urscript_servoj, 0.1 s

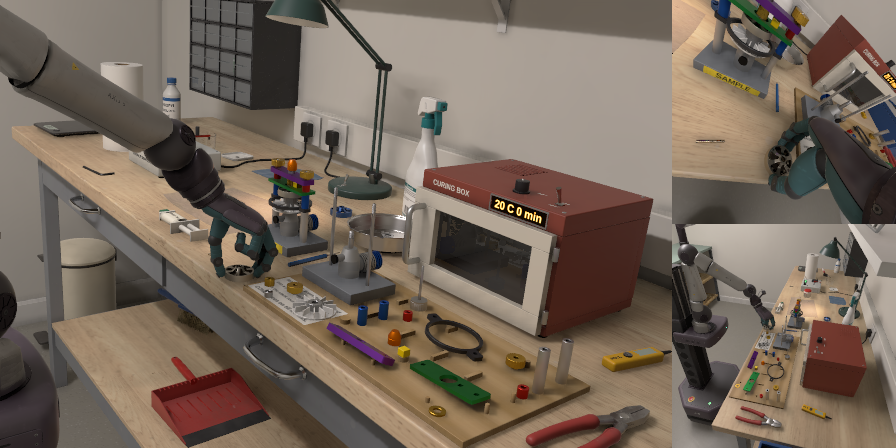R joints -42 1 -31 120 -35 32 57, 469 38 19, -1 0 -100, 94 -33 -1, 43, tips 15 17 125, 24 75 125, 6 75 125, -10 43 56, -22 42 51. Torso joints 521. Base. Camera -73 -907 456, 58 75 -31, 80 -59 7
servoj([-0.7367, 0.0111, -0.5373, 2.0996, -0.6160, 0.5499, 0.9871])
rq_move(142)
set_thumb([0.015, 0.017, 0.125])
set_index([0.024, 0.075, 0.125])
set_middle([0.006, 0.075, 0.125])
set_ring([-0.010, 0.043, 0.056])
set_little([-0.022, 0.042, 0.051])
set_torso([0.521])
set_base([0.000, 0.000, 0.0000])

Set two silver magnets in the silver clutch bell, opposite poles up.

servoj([-0.7793, 0.0569, -0.5072, 2.0589, -0.7184, 0.7079, 1.3300])
rq_move(182)
set_thumb([0.016, 0.026, 0.124])
set_index([0.023, 0.070, 0.125])
set_middle([0.006, 0.070, 0.124])
set_ring([-0.011, 0.044, 0.055])
set_little([-0.021, 0.041, 0.051])
